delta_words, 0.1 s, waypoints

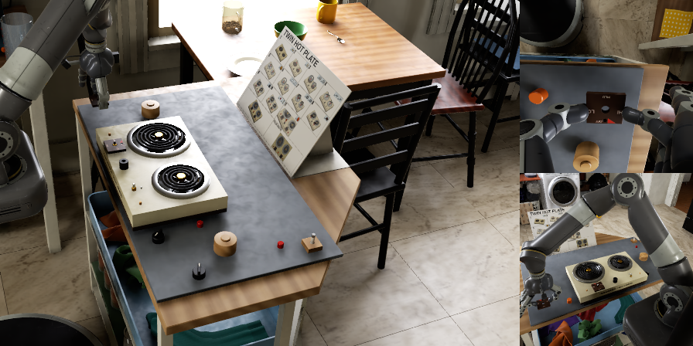R -401 1121 1840, -2 100 5, -38 -6 92, 46, tips 0 -37 160, 30 101 174, 0 32 161, -30 105 172. Base. Camera 2050, 5 59 80, 100 -8 0

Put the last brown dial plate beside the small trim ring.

R right 20 up 30 near 60 tipaway 0 close 15t500504499i500500500m500491497r500503498 B500500500
